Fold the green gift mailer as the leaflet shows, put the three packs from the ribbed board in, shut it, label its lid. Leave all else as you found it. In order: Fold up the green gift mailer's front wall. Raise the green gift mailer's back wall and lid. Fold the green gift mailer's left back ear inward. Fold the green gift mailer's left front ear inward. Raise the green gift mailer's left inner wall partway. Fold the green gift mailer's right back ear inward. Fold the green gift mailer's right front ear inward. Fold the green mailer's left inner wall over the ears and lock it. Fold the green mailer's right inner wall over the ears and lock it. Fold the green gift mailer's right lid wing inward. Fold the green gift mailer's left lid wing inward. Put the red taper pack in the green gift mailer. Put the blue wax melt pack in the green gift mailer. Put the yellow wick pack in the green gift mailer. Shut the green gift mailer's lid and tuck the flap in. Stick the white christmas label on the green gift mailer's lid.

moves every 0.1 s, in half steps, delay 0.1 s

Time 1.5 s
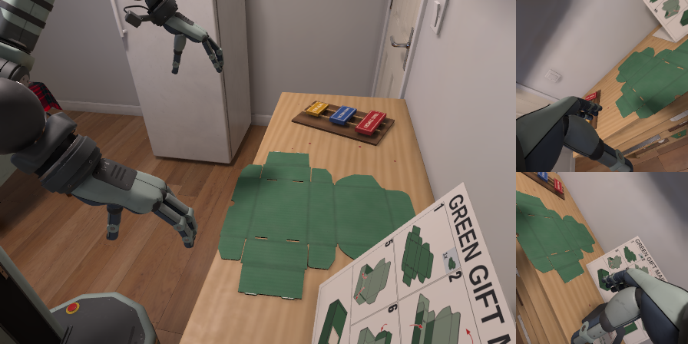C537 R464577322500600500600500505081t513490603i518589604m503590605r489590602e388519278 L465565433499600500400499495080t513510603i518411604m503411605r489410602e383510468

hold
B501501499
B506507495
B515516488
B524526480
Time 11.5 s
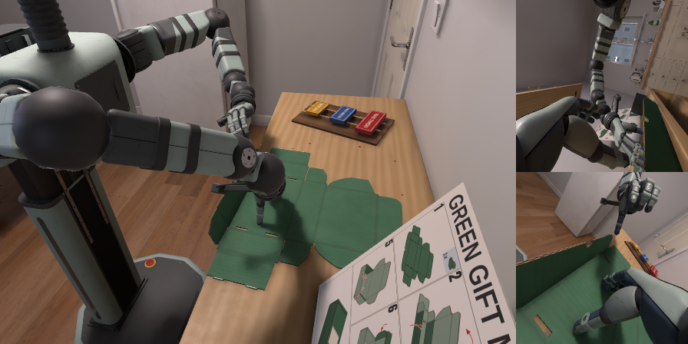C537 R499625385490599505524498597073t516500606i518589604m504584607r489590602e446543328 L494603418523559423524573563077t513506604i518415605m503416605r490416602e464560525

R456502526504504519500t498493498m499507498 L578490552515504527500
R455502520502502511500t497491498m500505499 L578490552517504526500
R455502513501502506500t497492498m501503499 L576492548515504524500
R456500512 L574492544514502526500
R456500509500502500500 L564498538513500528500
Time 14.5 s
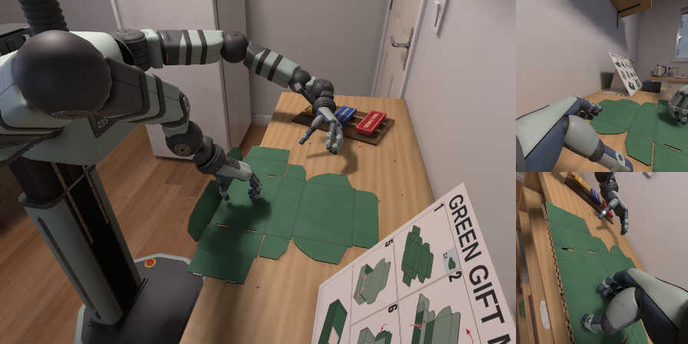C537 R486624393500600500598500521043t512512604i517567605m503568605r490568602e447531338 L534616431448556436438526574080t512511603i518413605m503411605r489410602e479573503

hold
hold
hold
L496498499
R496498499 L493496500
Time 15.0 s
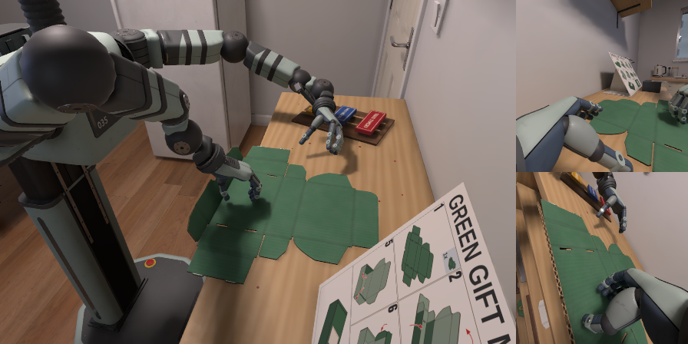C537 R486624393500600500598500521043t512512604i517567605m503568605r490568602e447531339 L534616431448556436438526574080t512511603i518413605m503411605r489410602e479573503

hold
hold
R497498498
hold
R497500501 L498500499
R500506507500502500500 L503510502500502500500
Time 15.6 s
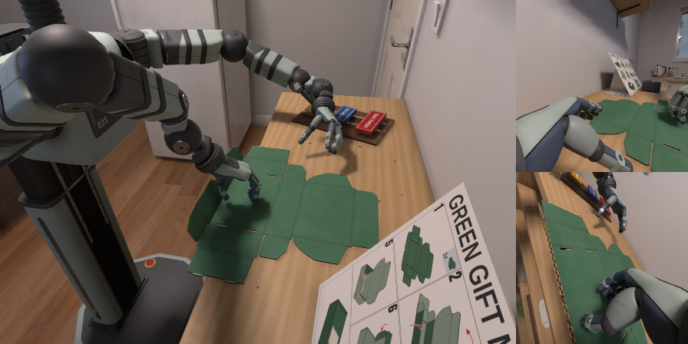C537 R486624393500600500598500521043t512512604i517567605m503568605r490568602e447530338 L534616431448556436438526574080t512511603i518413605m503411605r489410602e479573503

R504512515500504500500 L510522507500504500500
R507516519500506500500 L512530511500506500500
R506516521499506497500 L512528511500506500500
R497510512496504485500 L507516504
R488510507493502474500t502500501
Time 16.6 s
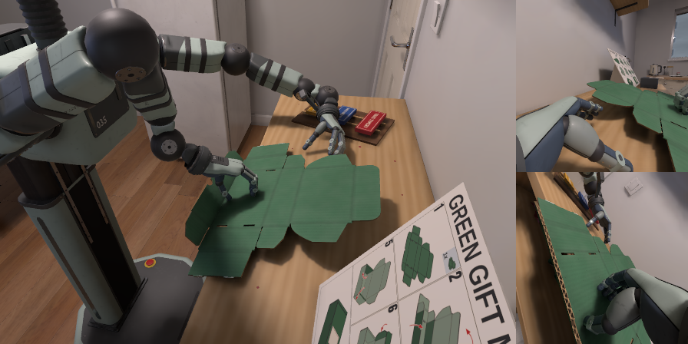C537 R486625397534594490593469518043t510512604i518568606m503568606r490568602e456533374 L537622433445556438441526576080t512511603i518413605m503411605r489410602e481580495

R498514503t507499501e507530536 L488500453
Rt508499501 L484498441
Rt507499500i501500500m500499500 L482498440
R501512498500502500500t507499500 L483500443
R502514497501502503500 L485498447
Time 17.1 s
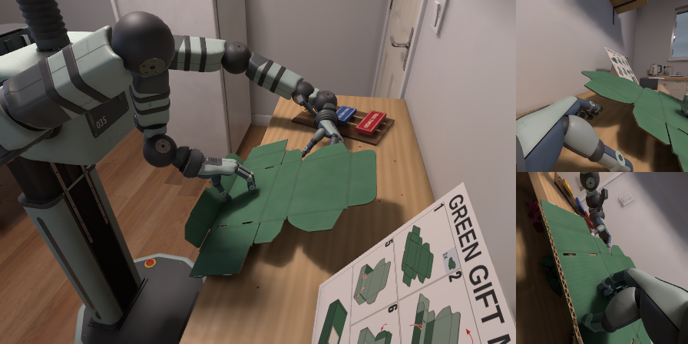C537 R485625398539591489591463519044t512512605i518569606m503568605r490568602e456536379 L533622421445556438441526576080t512511603i518413605m503411605r489410602e482578493

R504514493504502515500t507499500e499486437 L491496467499500497500
R509512494509502530500i500499500e487468390 L494496487500502493500
R511512495510502536500t507498500e483476378 L498496496498502492500i500498499
R509512497510500538500i499499500 L498494499498502492500
R508512496510500538500t504500500 L498492499498502492500i500497499
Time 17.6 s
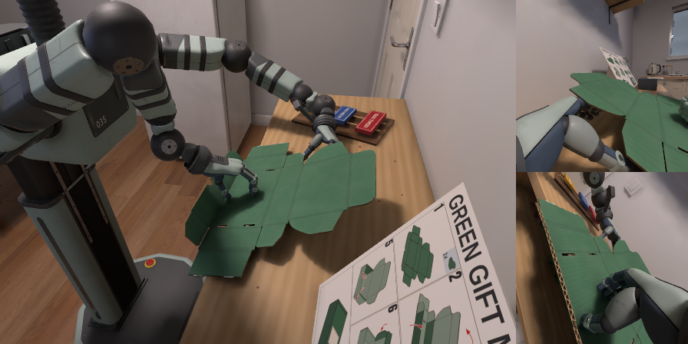C537 R487625397521598494597480517044t516510604i518567605m503566605r490568602e452529356 L532622416447558438443530576080t512511603i517413605m503411605r489410602e482577493

R507514497510500538500 L497492501498502492500
R502518497507498529500t496501500m500503501 Li501495498
R498522496504498519500t495501500i500503500 L497494501501502496500
Rt495501500m501505501 L494488501498504484500i501497499
Rt495501500i500504501 L491482503496506473500t501500500
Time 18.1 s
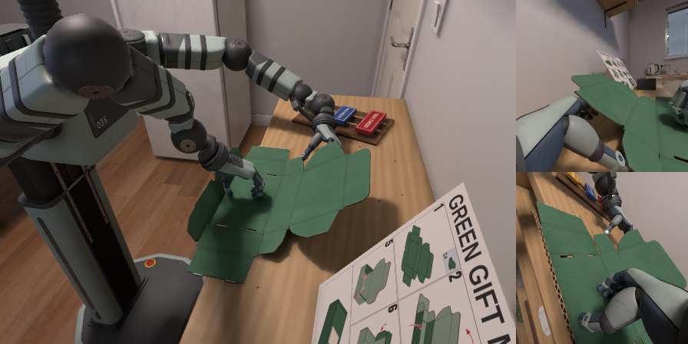C537 R488626398500600502599500516042t516510604i517565604m503564604r490568602e450530346 L531621416450561438446534577080t512511603i517412605m503411605r489410602e482575495

Ri500505501m501506502 L488480504495508468500i501495498
Rt496501500i500506501m501507502 L488478504495510465500
Rt496501500 L488480504495510465500t501500500e494486520
Ri500507501m500507502 L486482503495510465500i501498499
L486484500493510467500
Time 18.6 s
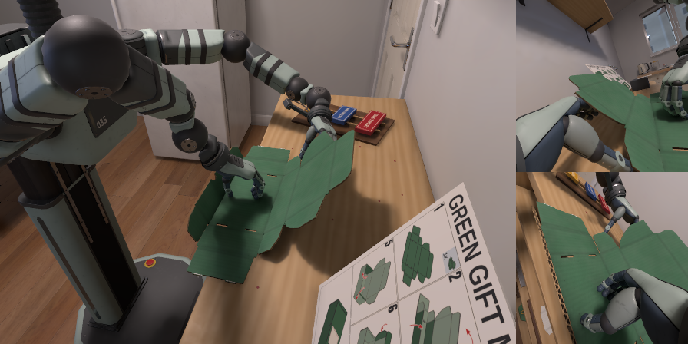C537 R488626398499600502599501516042t513511604i517565605m503566604r490568602e450530346 L529616417465570438465551578080t513510603i517410604m503411605r489410602e481571500

R495520497i501507501m500507502 L484486494491512467500
Rt497500500i501507501m501507503 L483488482488514471500
Ri501508501m501508503 L480492469485518476500
L478496457480522479500i502496498
Ri501509501 L480498451478524483500
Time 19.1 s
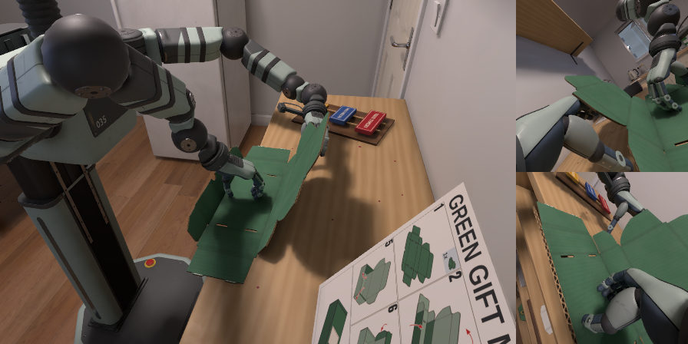C537 R488626398500600501599500516042t511511604i517566605m504566605r490568602e450530346 L525613414476571434490566574080t513510603i517412605m503411605r489410602e481573498

Rt499500500m500509503 L480500448480524484500
L478498449480524484500i501495498
Rt500499500i501510501 L480496455480524484500i500495498
Rt502499500 L479496459480522484500
Ri501510500m500510502 L471492471484516484500
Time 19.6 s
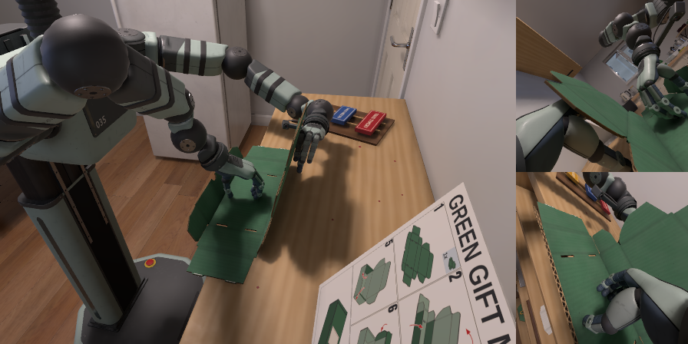C537 R488626397500600501599500517042t510511604i517566606m504567605r490568602e450530346 L520611401470561426516579559080t513510603i519410604m503411605r489410602e483584483

Rt502500500 L466488487489510491500
Ri501511500 L461486500497506505500i500498499
Ri501511500 L458488508503502517500i500499499
L458494513505500518500
L459500514502500511500
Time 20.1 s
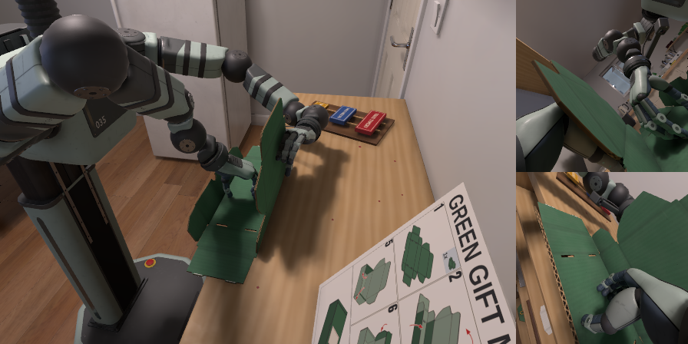C537 R487626397500600501599500517043t512511604i518567606m504567605r490568602e450530346 L510608399464556426518582554080t513510603i517411604m503411605r489410602e482580490

Ri502511499 L459508514499500497500i501497498
Rm499510502 L461512512498500489500i501498500
L473510508497500491500t508500501i500499500
Ri500505500 Lt511501501
Ri499495500 L494504501502500501500t515501501
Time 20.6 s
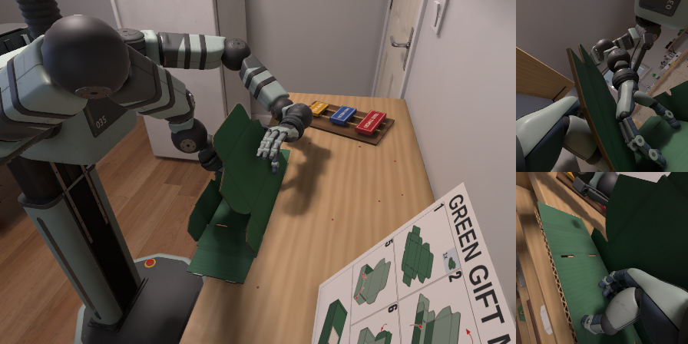C537 R488626398499600501599500517049t512510604i519577605m503566604r490568602e450530346 L502609402467556424522583552080t503509602i518411604m503411605r489410602e482576496

Ri498491500m500512503 Lt517502501
Rt501502500i498489500 Lt519502501
Ri499490500 L497506501t520502500
Ri499491500m500513503 L509502497505500511500t522502500
Rt502503500i499490500 L522498493506500516500t522502500
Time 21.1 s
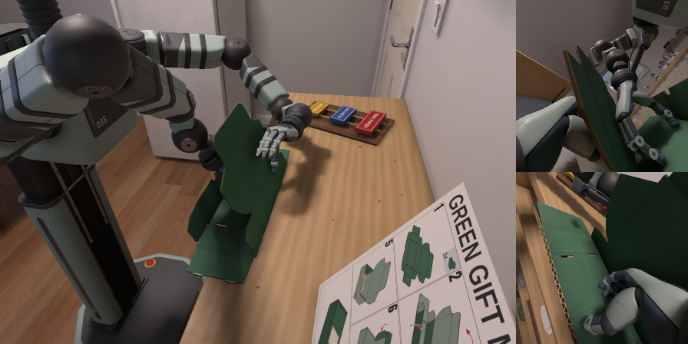C537 R488626398500600501599500517047t512509604i518572605m503566604r490567602e450530346 L502609401467557425523582552080t506509603i518411604m503411605r489410602e482576495

Ri499490500m500514503 L528498490t521502499
Rt502504500i500489500 L531500490501500506500
Rm500515504 L533502491499498494500t512501498
Ri500490500 L533504493497498486500t506501499
L535504502496500485500t502502499
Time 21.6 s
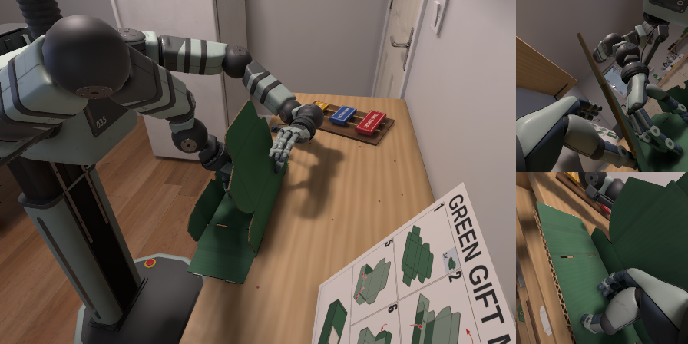C537 R488626398500600501599500516042t513512604i518567605m503566605r490568602e450530346 L510608399466557425521582553080t525510603i518411604m503411605r489410602e483581488

Rt500499500m500516503 L535506512498498489500t499502499
Rt499498500i500499500 L538504530t493501500
Ri500501500 L534502547504496498500t488500501
Ri500502500m500516503 L529504561511488498500t489499501
Ri500503500 L525504567518480498500i501500500
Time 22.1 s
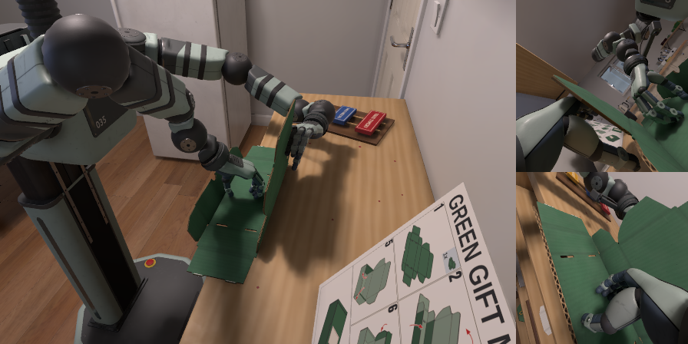C537 R488626398500600501599500517040t513511604i517561605m503567605r490568602e450530346 L519609406472560425526580554080t518512603i517411604m503411605r489410602e482582489

Ri500505500m500516503 L523504573523476498500t496499500
Ri500505500 L520506574526476498500
Ri500505500m500516503 L520506574527474499500t499500500
Ri500504500m500517503 L520508574527472499500e477434559
Ri500502500 L520508574527474499500
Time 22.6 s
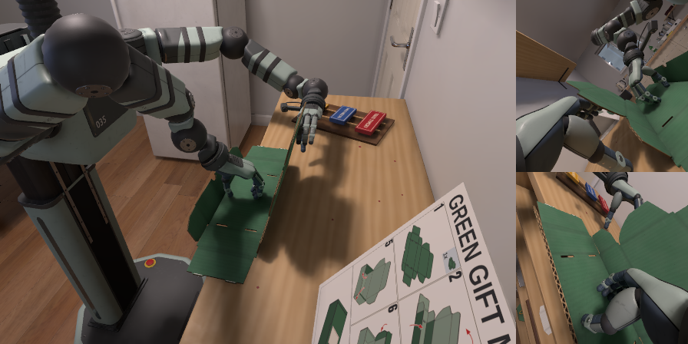C537 R488626398500600501599500516043t513511604i517567605m503567605r490568602e450530346 L526611426489575435512566574080t513510603i518411604m503411605r489410602e478565506

L520508571527474499500
L519506561527476499500
L514508551528478502500
L511510534530480506500
Ri500499500 L507512519530482508500
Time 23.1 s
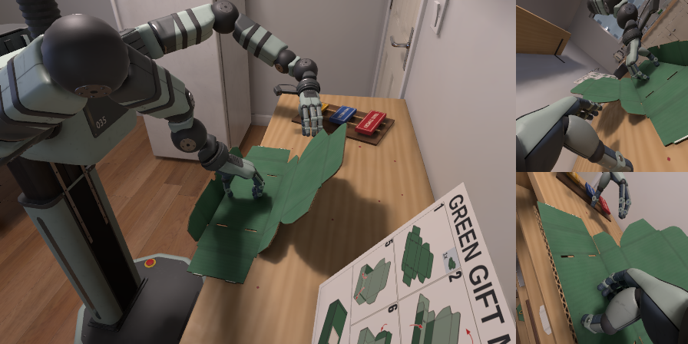C537 R488626398500600501599500516044t513511604i517568605m503567605r490568602e450530346 L530614443501589455494545589080t513510603i518411604m503411605r489410602e473550512

Rm500518502 L500514500531486511500
L496516485533490512500
L493516474533492515500
L492516468534492518500
L491518467534492518500
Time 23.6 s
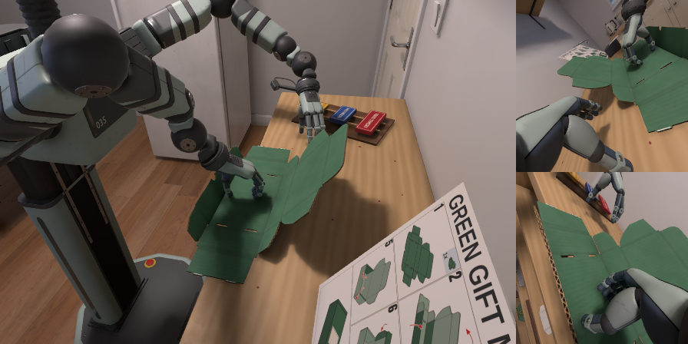C537 R488626398500600501599500516044t513511604i517568605m503567605r490568602e450530346 L529618443493598482480516597080t513510603i518411604m503411605r489410602e475540502

L491518467530492516500
L494510479521494509500
hold
Rm500518503 L500500500
hold
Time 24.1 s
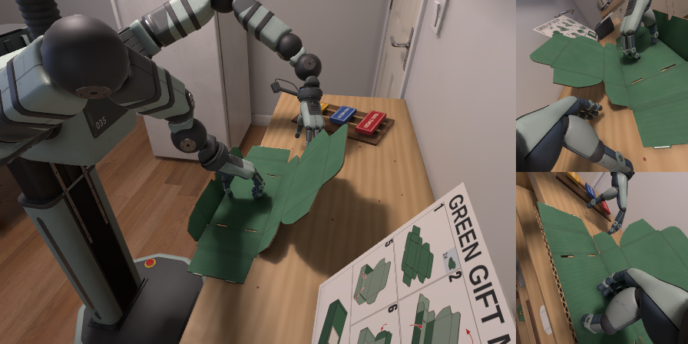C537 R488626398500600501599500516044t513511604i518568605m503568605r490568602e450530346 L528621438485599500474496597080t513510603i518411604m503411605r489410602e477536493

hold
hold
L503502499
L504504498
Rt500500501 L504504498
Ri500499501
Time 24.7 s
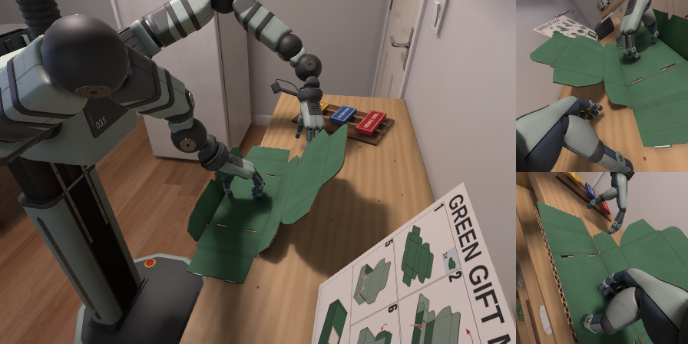C537 R488626398500600501599500516044t513511604i518568605m503568605r490568602e450530346 L528621438485599499475497597080t513510603i518411604m503411605r489410602e477537493

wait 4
Rt500499499
Ri501499499
hold
hold
Ri500501500
hold
Ri499501500
hold
Rm499518502
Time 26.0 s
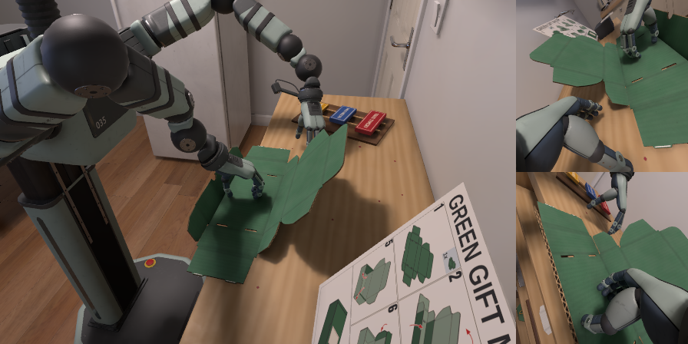C537 R488626398500600501599500517044t513511604i517568605m503568605r490568602e450530346 L528621438485599499475497597080t513510603i518411604m503411605r489410602e477537492

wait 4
Rm500519502
hold
hold
L491506484500502500500
L478510471498504499500
L466506482496510495500
L458498505495516489500e484486530
L456492516494524487500e480484537
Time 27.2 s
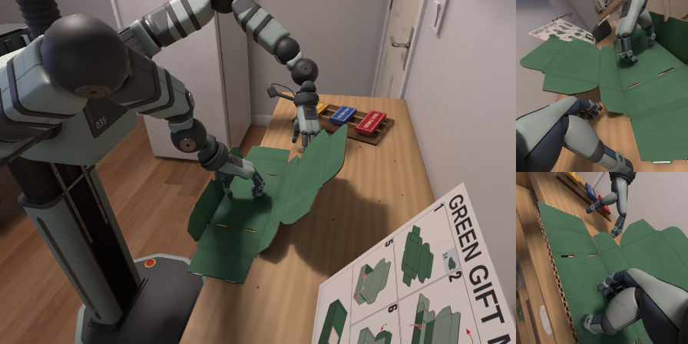C537 R488626398500600501599500517044t513511604i518568605m503568605r490568602e450530346 L523622435488599499480499598080t513510603i518411604m503411605r489410602e476535495

Ri500500501m500518503 L455492513494530487500
L461494505494532487500
L467494495495534489500
L473494482497536491500
L477494473498536489500
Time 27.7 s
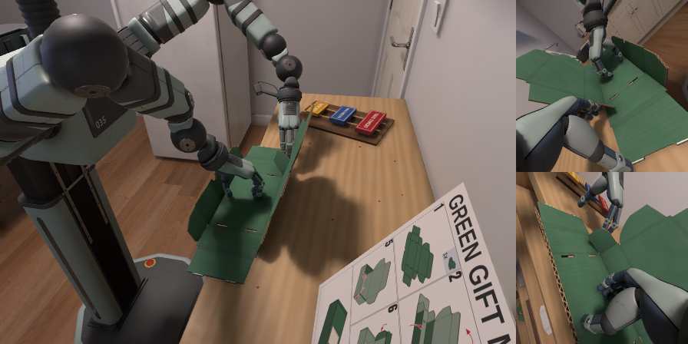C537 R488626398500600501599500516045t513511604i517568606m503568605r490568602e450530346 L513620436499600495507505600080t513511603i517411604m503411605r489410602e473531498

L478496464497530486500
L477498456496522485500
Ri501500499 L481504449495512482500
Rm500518502 L487510443494504477500
L501518448494500477500
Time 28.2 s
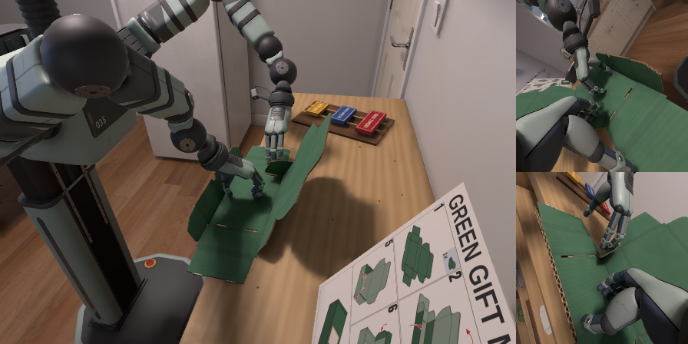C537 R488626398500600501599500516044t513511604i518567605m503568605r490568602e450530346 L508620425512599491528505596080t513511603i518411604m503411605r490412603e474529491

L512524457493500481500
Ri499500500 L512518475r500498499
Lr500498499
L492496504506500513500
L481488511510500528500
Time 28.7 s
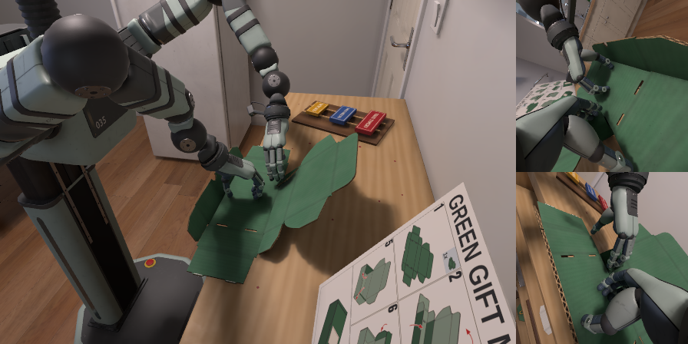C537 R488626398500600501599500516044t513511604i518567605m503568605r490568602e450530346 L509623418522597488529506596080t513510603i518411604m503411605r490410602e476531488

L479480510509500533500
L481472511508498527500
L484458509505500518500r499500500
L486446510503500509500
L477448520r500501500
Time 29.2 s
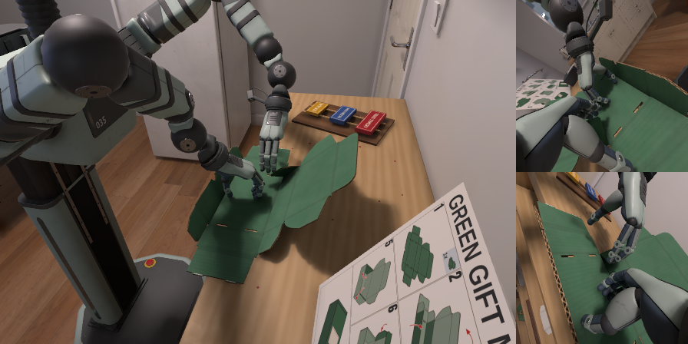C537 R488626398500600501599500517044t513511604i517567605m503568605r490568602e450530346 L503615421500600494527506596080t513511603i518411604m503411605r489409602e473526489

L465462534
L450480553499500502500e461476558
Rm499517503 L437494566e454482568
L431500571e449484569
L431502571e444486566
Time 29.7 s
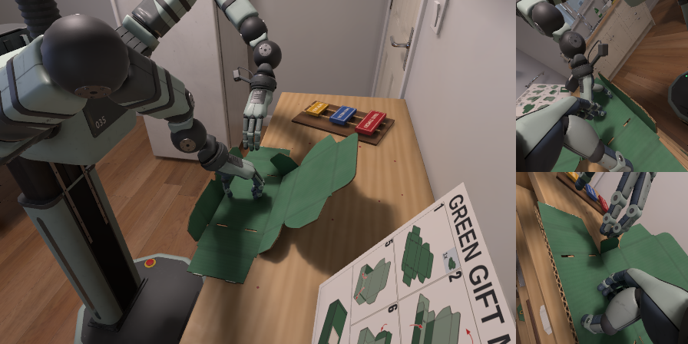C537 R488626398500600501599500517044t513511604i517567605m503568605r490568602e450530346 L491608433499600494527506596080t513511603i518411604m503411605r490410602e461520504

L434506566501500498500e444490561
Rm500517503 L440514561e447498554
L453526545499500494500
L467540531496500488500
L484554516497500483500
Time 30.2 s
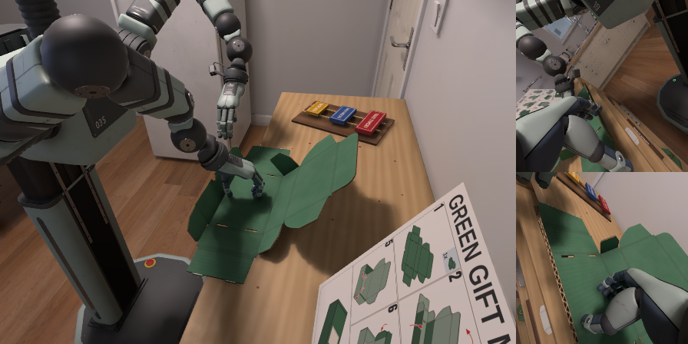C537 R488626398500600501599500517044t513511604i517567605m503568605r490568602e450530346 L475612449503600493527506596080t513511603i518411604m503411605r490410602e450520518

Rm500516503 L499558504497500483500
L518546495
L537526488
L551508481503502507500
L558494474504500515500
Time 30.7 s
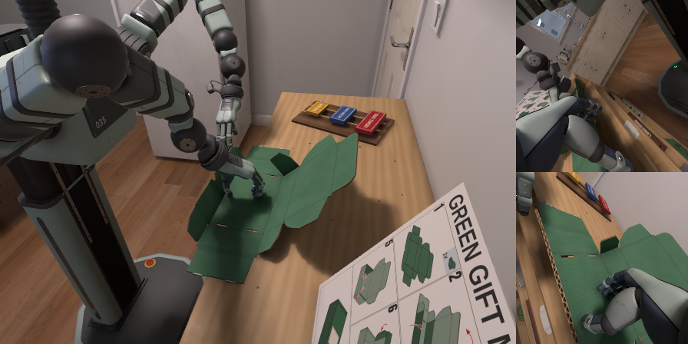C537 R488626398500600501599500516044t513511604i517567605m503568605r490568602e450530346 L479623449511599491528505596080t513511603i518411604m503411605r490410602e458525515

L556490463506500521500
L546490453506500521500r499499501
L532492445507500519500
L522492438505500518500
L506496437506500521500
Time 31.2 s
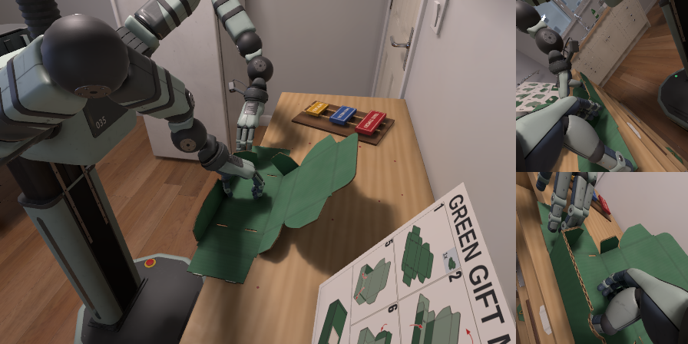C537 R488626398500600501599500516044t513511604i517567605m503567605r490568602e450530346 L490621438494600496527505596080t513511603i518411604m504411606r490410603e469527501

L491500438506498523500
L474508449508498524500
L465512462507500522500i500497499
Rm500517503 L475510481503500514500i500497499r500501499
hold
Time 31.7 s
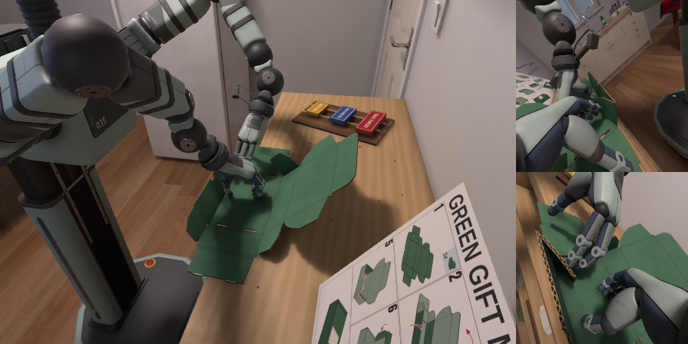C537 R488626398500600501599500517044t513511604i517567605m503567605r490568602e450530346 L485622425474597502526505596080t513510603i518411604m503411605r489409603e475531492

L500502500i500498499
hold
hold
hold
Li500501500
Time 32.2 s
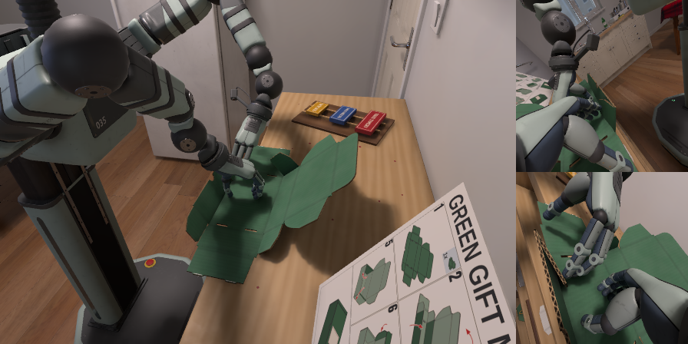C537 R488626398500600501599500517044t513511604i517567605m503567605r490568602e450530346 L484622425473596501525506597080t513511603i517410603m503411605r489410602e475531492

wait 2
Li500501500
Li500502500
Li500503501
Li500505502
Li500506502
Li500507502
Li500506502
Li501505501
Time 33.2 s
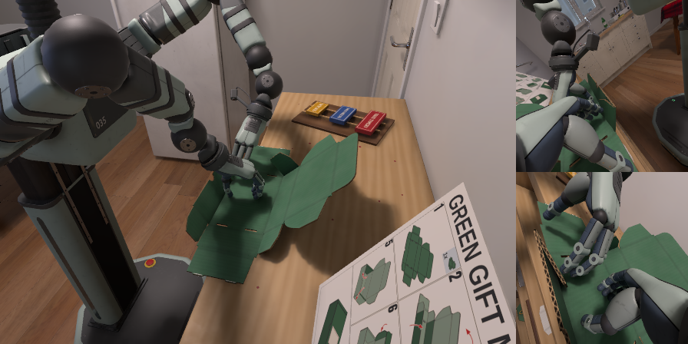C537 R488626398500600501599500517044t513511604i517567605m503567605r490568602e450530346 L484622425473596501525506597080t513510603i517418606m503411605r489410602e475531492

hold
L506498502500500493500
L514494500496500481500i500502501
L521488497492500473500i500501500
L524484497490500472500
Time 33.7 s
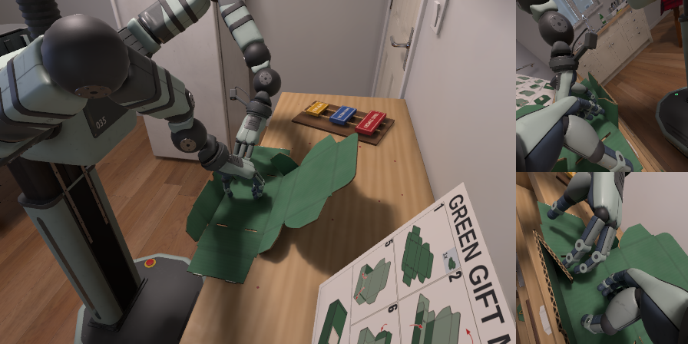C537 R488626398500600501599500517044t513511604i517567605m503568605r490568602e450530346 L487621425485599499526505596080t513510603i518422607m503411605r489410602e473528493

L520478499494502477500i500499500
L516468498497500483500i500496500e483480515
L513456499498500489500i500491499
Rm499517503 L510446499i500491498
L506454513496500492500i500493498
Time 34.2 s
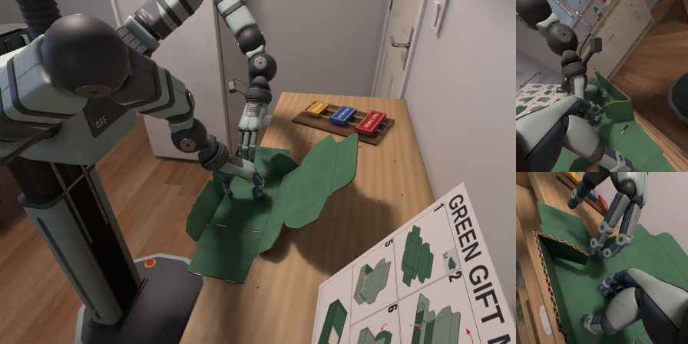C537 R488626398500600501599500516044t513511604i517567605m503567605r490568602e450530346 L492611425499600495527505596080t513510603i518415605m503411605r489410602e468522497

L506478538489500481500i500496499
L507500555486498471500
L508506560482498469500
L505508557481498471500
Rm500517503 L503510553480498472500
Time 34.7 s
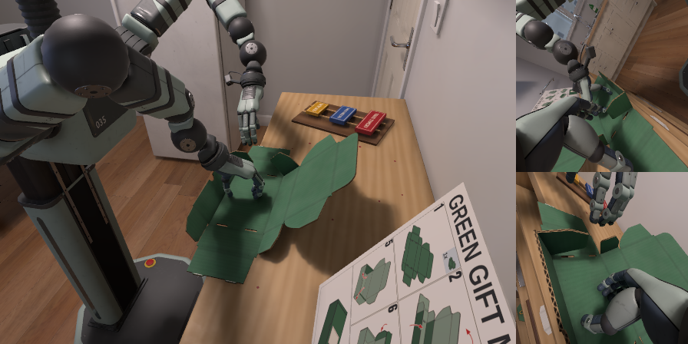C537 R488626398500600501599500517044t513511604i517567605m503568605r490568602e450530346 L494609437522596481528512595080t513510603i518411604m503411605r489410602e458523514

L502514544478496478500
L497518537475494483500
L494524530472494488500e466570569
L492528523468492493500e470584562
Rm500517503 L489530519465492498500
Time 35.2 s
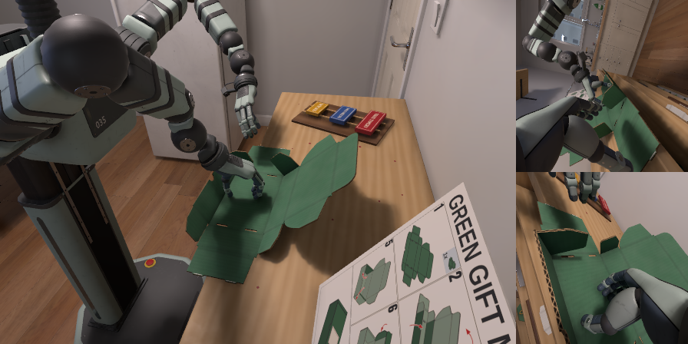C537 R488626398500600501599500516044t513511604i517567605m503568605r490568602e450530346 L493614446537584461525531592080t513510603i518411604m503411605r489410602e449540532

L487532516466492501500
L487534513464492503500
L488532511464492503500
L489532512466494501500
L491530511467494502500
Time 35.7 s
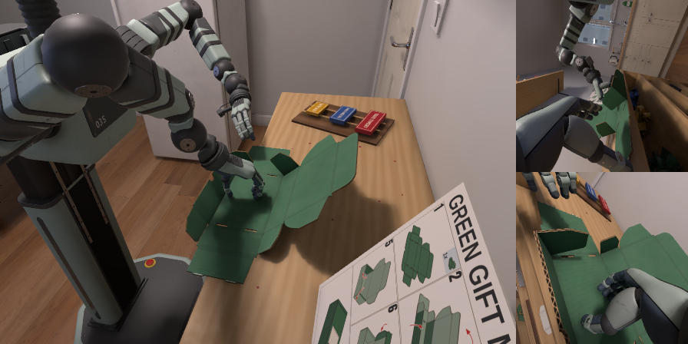C537 R488626398500600501599500516044t513511604i517567605m503568605r490568602e450530346 L490622450540568438519560578080t513510603i518411604m503411605r489410602e442560540

L491528511472494503500
Rm501517503 L489528509472492503500
L489528509470492502500
L489532509467492502500
L487534508467494502500
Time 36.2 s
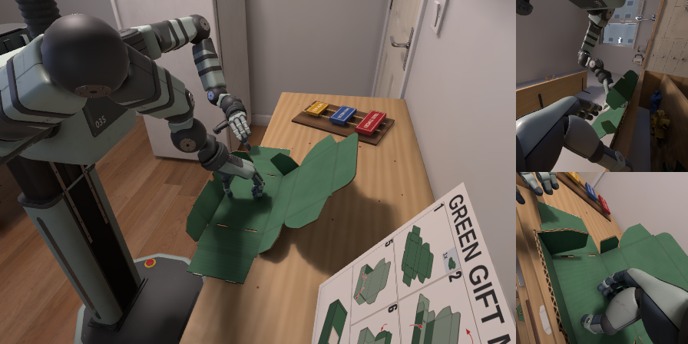C537 R488626398500600501599500516044t513511604i517567605m504568605r490568602e450530346 L487628453543550425513579560080t513510603i518411604m503411605r489410602e451571536

L484532509467494502500
L484530509467492502500e507590471
Rm500517503 L486528507467492502500e479594481
L488526507472494503500e454590493
L489526505474494502500e443582495
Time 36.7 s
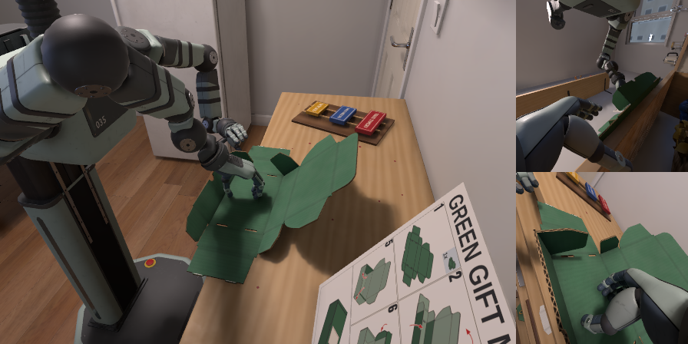C537 R488626398500600501599500516044t513511604i517567605m503568605r490568602e450530346 L484635455547528416509593536080t513510603i518411604m503411605r489410602e450594530

L493522507480494501500e437572497
L496514507487496501500e457544495
hold
hold
hold
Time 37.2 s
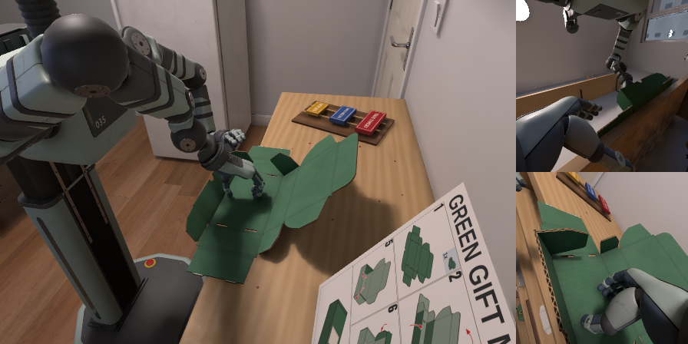C537 R488626398500600501599500516044t513511604i517567605m503568605r490568602e450530346 L482638456549519415508596526080t513510603i518411604m503411605r489410602e441604529

hold
hold
L502500497
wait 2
L501500498
hold
R495520497
R486520500
R476520503m500516503
R469522506
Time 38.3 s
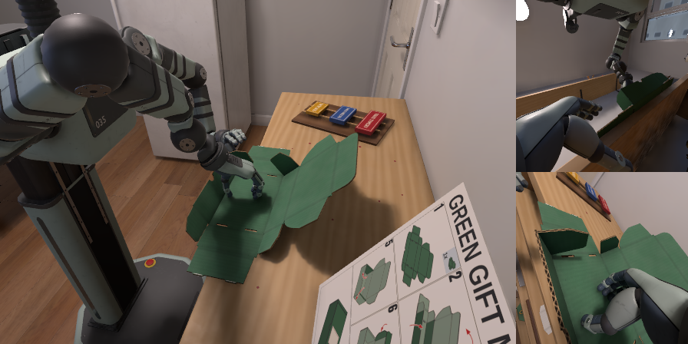C537 R487626398500600501599499516046t513511604i517567605m503571605r490568602e450529347 L483638456549519415507596526080t513510603i518411604m503411605r489410602e441604529

R469522506m501510502
Rm502505502
R491522503m503499502
Rm504495503
Rt502497501m504492503
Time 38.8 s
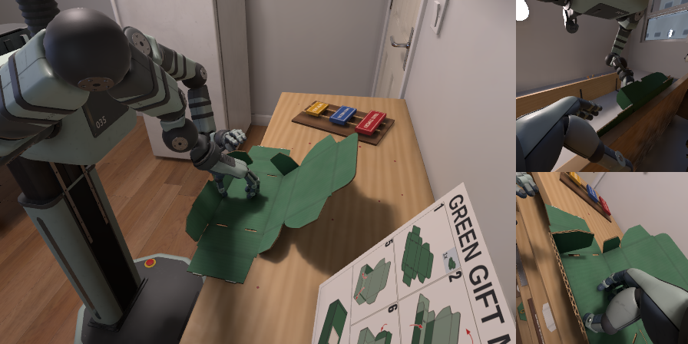C537 R484626398502600501599498516049t512513604i517567605m501581606r490568602e450529348 L483638456549519415507596526080t513510603i518411604m503411605r489410602e441604529

Rm504490503
R490522501t502498501m503488502
Rt502498500m503487501
R483520501m502486500
R479518503m502484500
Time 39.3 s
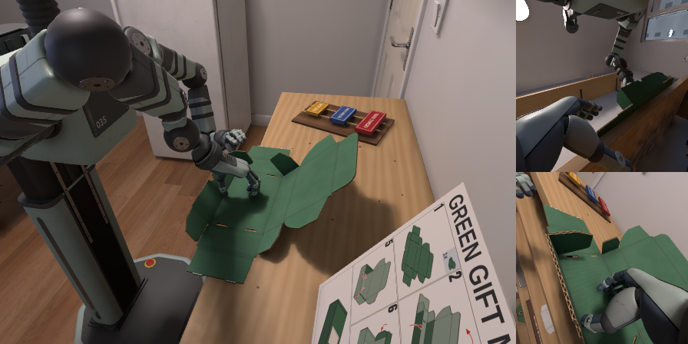C537 R485626398502600501599498516049t513510605i517567605m503577607r490568602e450528348 L483638456549519415507596526080t513510603i518411604m503411605r489410602e441604529

R476516503m502483499
R477516502t499501500m502482499
R481516499m501483498
Rm500486498
R494514494
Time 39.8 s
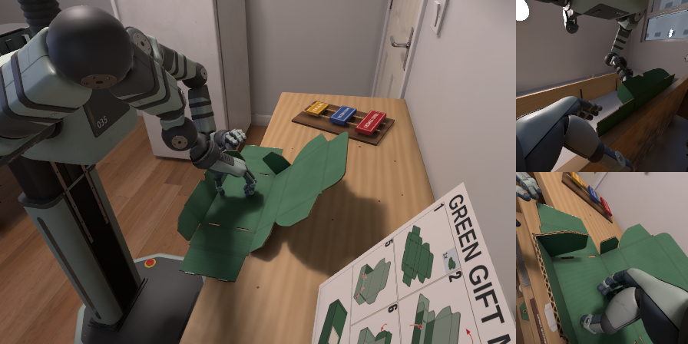C537 R483626399500600501599500516043t513510605i517567605m505564605r490568602e450528349 L483638456549519415507596526080t513510603i518411604m503411605r489410602e441604529

R503516492m500495500
R506516492m499504501
R504518491i500501501m499509501
Rt499503499i500503501m499512501
Rt499504500i500504502m499512502
